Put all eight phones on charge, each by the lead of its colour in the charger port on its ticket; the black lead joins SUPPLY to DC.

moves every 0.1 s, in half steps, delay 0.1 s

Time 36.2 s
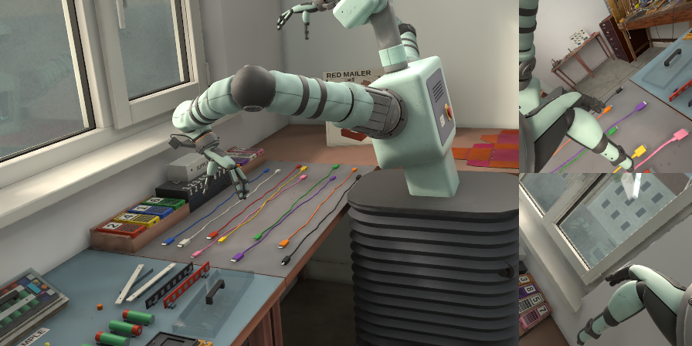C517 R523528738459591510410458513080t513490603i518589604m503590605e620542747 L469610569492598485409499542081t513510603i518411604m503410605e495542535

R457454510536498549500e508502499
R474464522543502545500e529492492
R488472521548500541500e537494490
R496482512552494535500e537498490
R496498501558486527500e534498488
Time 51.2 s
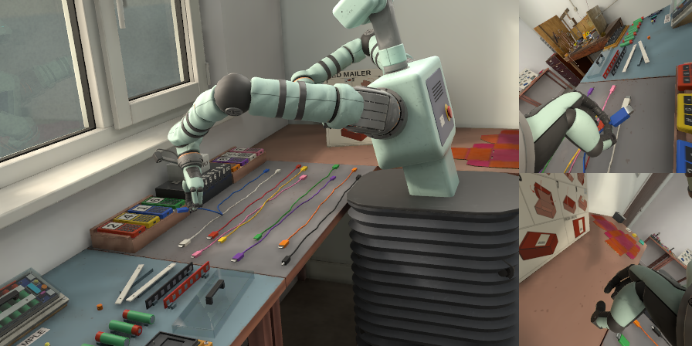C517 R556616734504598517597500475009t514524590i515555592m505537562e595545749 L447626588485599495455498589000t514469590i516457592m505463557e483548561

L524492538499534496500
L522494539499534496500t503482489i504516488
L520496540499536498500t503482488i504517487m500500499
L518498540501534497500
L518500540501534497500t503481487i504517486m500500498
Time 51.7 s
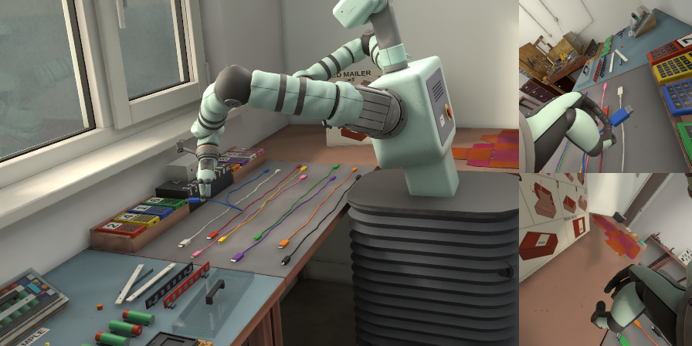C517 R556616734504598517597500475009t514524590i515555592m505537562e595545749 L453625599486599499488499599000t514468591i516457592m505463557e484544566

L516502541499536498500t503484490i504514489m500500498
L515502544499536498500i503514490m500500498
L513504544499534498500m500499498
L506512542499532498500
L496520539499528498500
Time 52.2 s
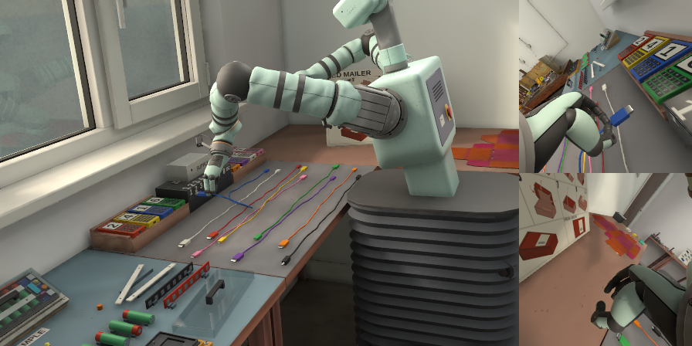C517 R556616734504598517597500475009t514524590i515555592m505537562e595545749 L457626612489599503521500598000t514468591i516457592m505463554e484543574

L488524527500516500500
L482522515t503483489i504515488
L487514504t502485491i503514490
L494506500
hold
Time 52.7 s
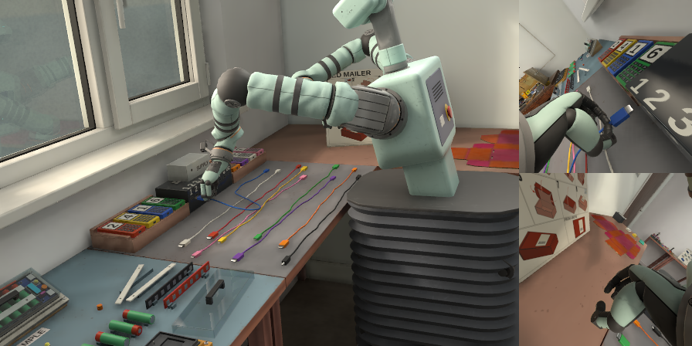C517 R556616734504598517597500475009t514524590i515555592m505537562e595545749 L454632619490599503534500594000t514468591i516457592m505462553e483548580

L501498497500502500500
hold
hold
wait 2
L499498498
hold
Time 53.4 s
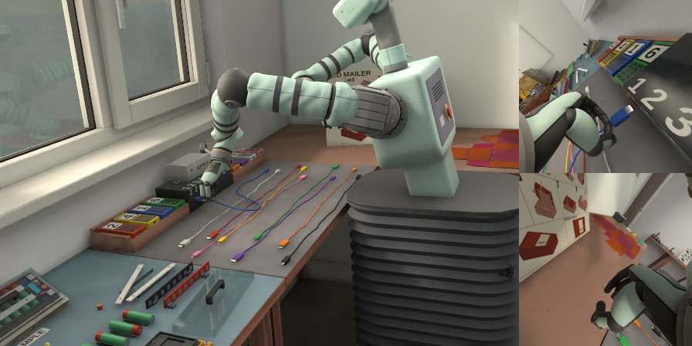C517 R556616734504598517597500475009t514524590i515555592m505537562e595545749 L453633619490599504535500594000t514468591i516457592m505462553e483548580

hold
hold
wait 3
L496496501500494500500
L493496504500492500500
L492496503501494502500
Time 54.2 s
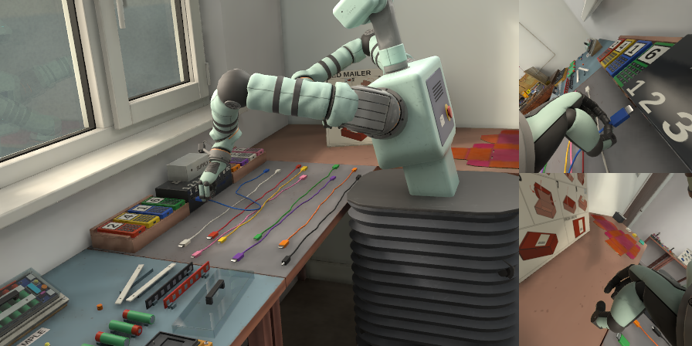C517 R556616734504598517597500475009t514524590i515555592m505537562e595545749 L452633619490599503532500595000t514468591i516457592m505462553e483549581

L494496502
L494496502
L496498499
L497498499
hold
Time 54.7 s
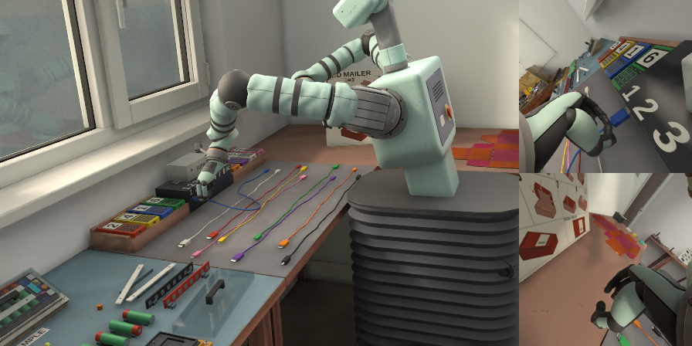C517 R556616734504598517597500475009t514524590i515555592m505537562e595545749 L451633620489599503530500595000t514468591i516457592m505462553e483549582

Lt503482488i504517487
Lt504479485i505519484
Lt504477483i505521481
Lt505474480i506523478
Lt506473477i507524475
Lt506472475i507525473
L497496499i507525472
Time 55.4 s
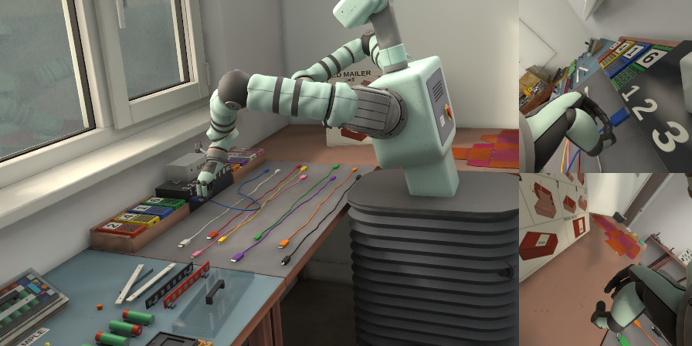C517 R556616734504598517597500475009t514524590i515555592m505537562e595545749 L451633620489599503531500595000t514468591i516457592m505462553e483549583

L494496500
L490496501t506472474
L489496504
L487496504
L485496505
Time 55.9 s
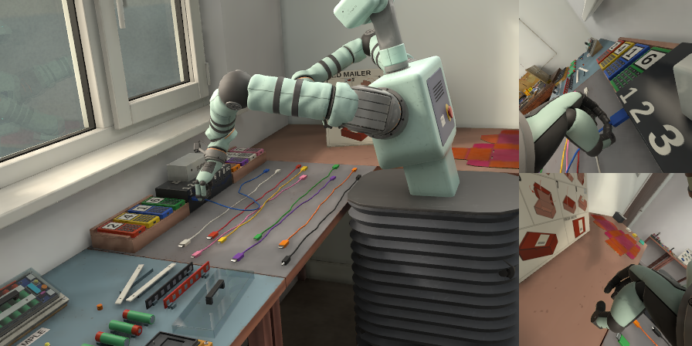C517 R556615734504598517597501475009t514524590i515555592m505537562e595545749 L450632621489599503530500595000t514467591i516457592m505462553e483550583

L485496505
Lt507473476i507525474
Lt506475479i506524477
Lt506477482i506522480
Lt505479485i505520483m500500501
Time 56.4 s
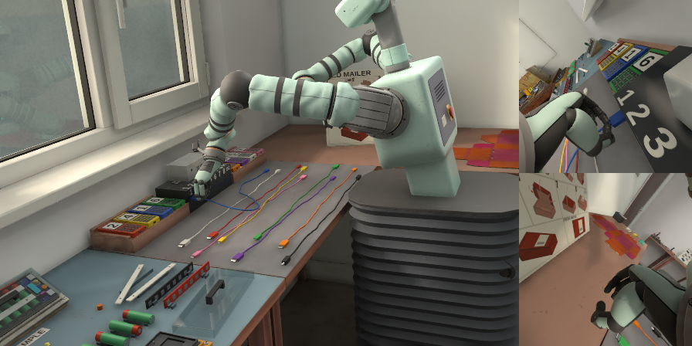C517 R557615734504598517597501475009t514524590i515555592m505537562e594545749 L449632621489599503530500595000t513467591i516457592m505462553e484550584

Lt505482487i505518485m500501502
Lt504484490i504516488
Lt504487492i503514490m500501502
Lt505490494i503511492m500500502
Lt505491495i502509494
L497498499t504495497i501505496m500500502
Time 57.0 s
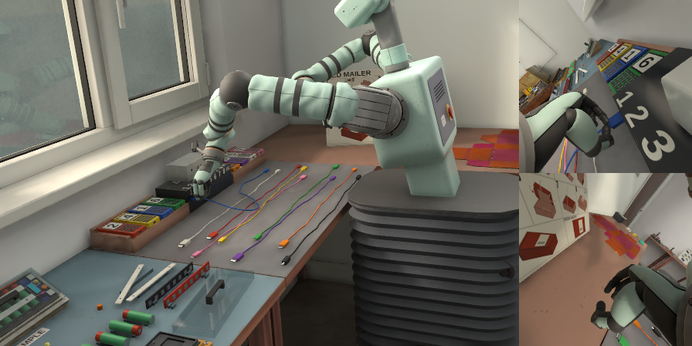C517 R556615734504598517597501475009t514524590i515555592m505537562e594545749 L448632621489599503530500595000t511468591i516457592m505463555e483550584

L503498497t504502499i500496498m500499503
L503498497t503507500i499489499m500500504
Lt503508500i499489500m500499503
L503494497t502508501i499490501m500500502
L507488496t502506500i499496500m500501503
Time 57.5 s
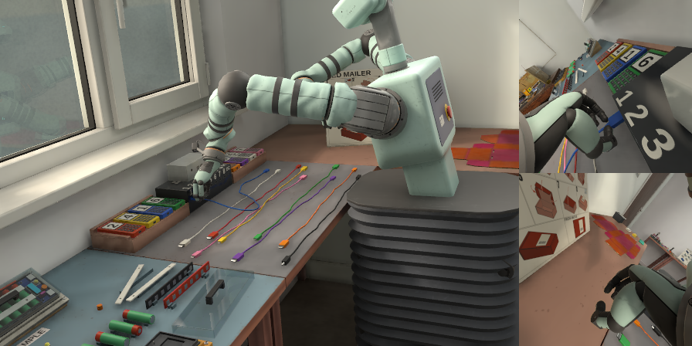C517 R556616734504598517597500475009t514524590i515555592m505537562e595545749 L448632621489599503530500595005t514473590i515448591m506463560e483550584

L513470494t501503500i500499500
L521454495500504500500t499500500i500501500
L537458511500516500500t499498500
L548470530500526500500
L552482542500532500500
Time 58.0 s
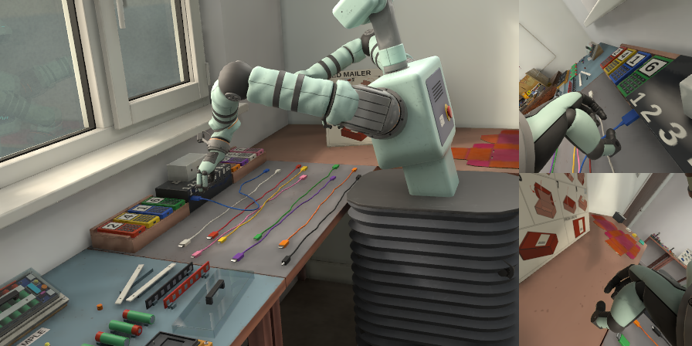C517 R556615734504598517597500475009t514524590i515555592m505537562e595545749 L453625622489599504536500593010t515477590i515445591m506464563e485543581

L551492546500536500500
L550496547502536499500
L550496547502536499500e503504522
L550496547503536501500e505504526
L550496547503536501500
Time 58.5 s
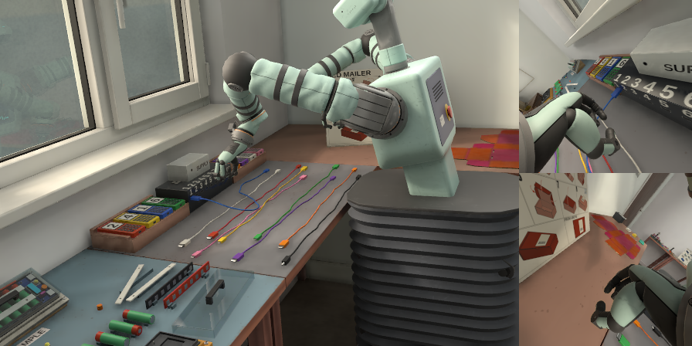C517 R556616734504598517597500475009t514524590i515555592m505537562e595545749 L467623635490599508565500576009t514476590i515445591m506464563e487540587

L546496548502536499500
L544498549502536499500
L540498550502536499500
L536498551502536499500
L535498554502536499500
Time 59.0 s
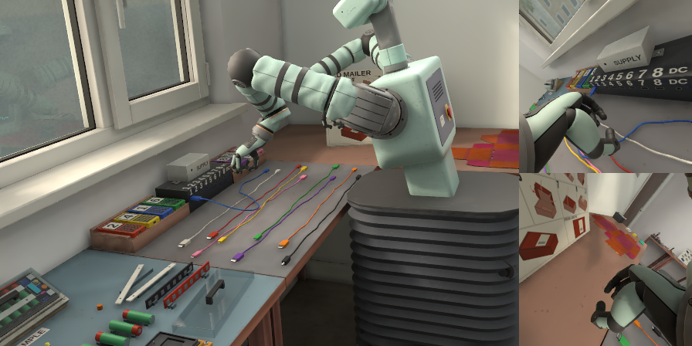C517 R556616734504598517597500475009t514524590i515555592m505537562e595545749 L480623649493599512587500549009t514476590i515445591m506464563e490539595

L531498555503536501500
L527500556503536501500
L526502557502536499500
L524502557504536499500
L520502559504534499500
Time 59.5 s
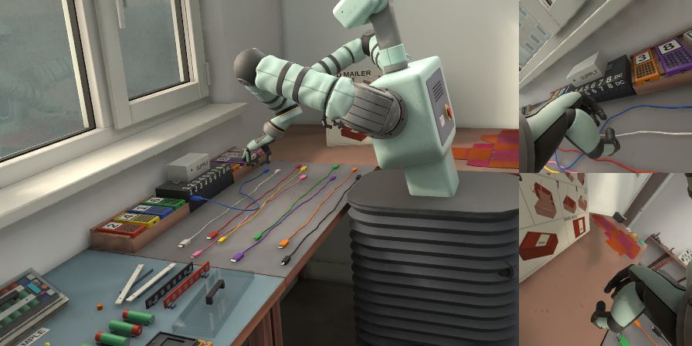C517 R556616734504598517597500475009t514524590i515555592m505537562e595545749 L488623666498599514599500517009t514476590i515445591m506464563e493540604

L517502562502536499500
L515502563502536499500
L513504563504536499500
L513504563504536499500
L513506563504536499500
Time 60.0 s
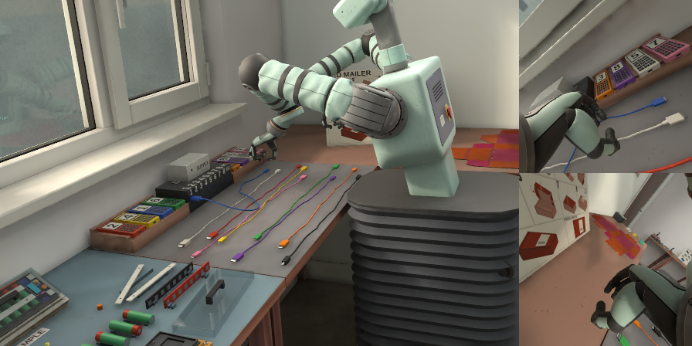C517 R556616734504598517597500475009t514524590i515555592m505537562e595545749 L493625684504599515598499482009t514476590i515445591m506464563e495545610

L510510562504534499500
L502524556503530501500
L494538546503524501500
L489544529502514499500
L487540511
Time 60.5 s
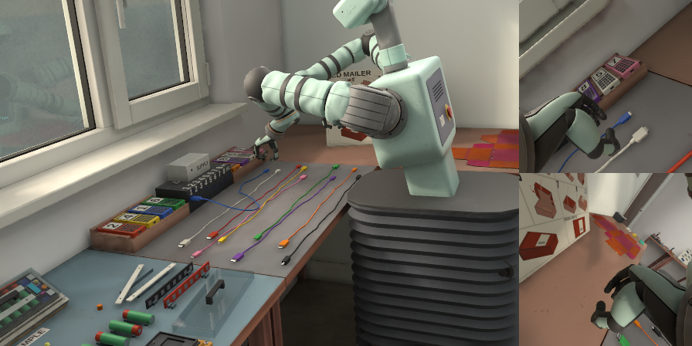C517 R556616734504598517597500475009t514524590i515555592m505537562e595545749 L495631701509599514589499454009t514476590i515445591m506464563e497554617

L490526501
L495510497
hold
L501498497
L501498497
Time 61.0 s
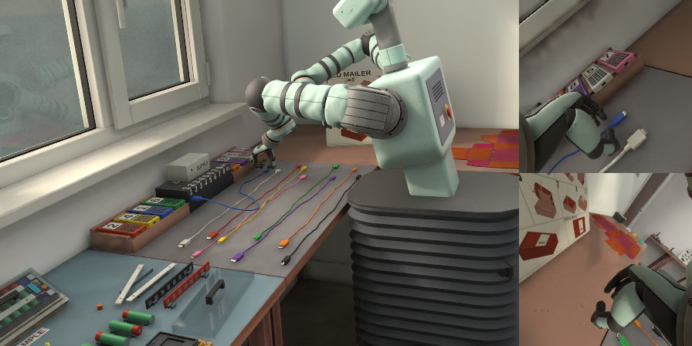C517 R556616734504598517597500475009t514524590i515555592m505537562e595545749 L493638702510598515588499452009t514476590i515445591m506464563e498560619

hold
hold
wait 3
L494506500
L488516502502498499500
L494518500
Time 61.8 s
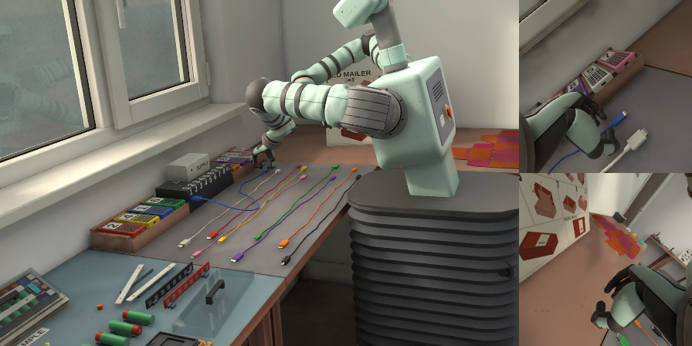C517 R556616734504598517597500475009t514524590i515555592m505537562e595545749 L492639703509598515588499452009t514476590i515445591m506464563e498561619

L497514497
L501508496
hold
L501500497
Lt500498499i500503499m500500499
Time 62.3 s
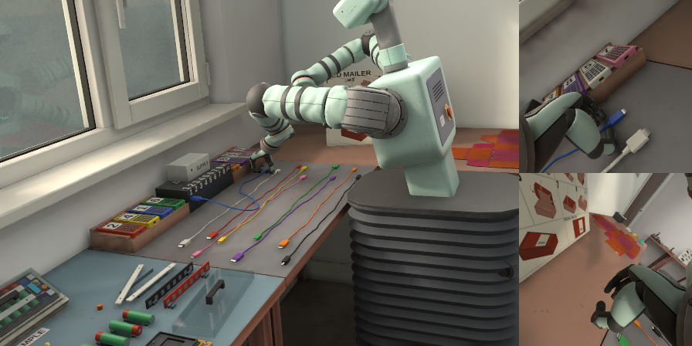C517 R556616734504598517597501475009t514524590i515555592m505537562e595545749 L491642703509598516588499453009t514476590i515445591m506464563e498564619

Lt501492497i501508497m500500498
Lt502483492i503517491m500500497
Lt503475484i505523484m500500497
Lt504477485i505520486m500500497
Lt503480488i503517489m500500497
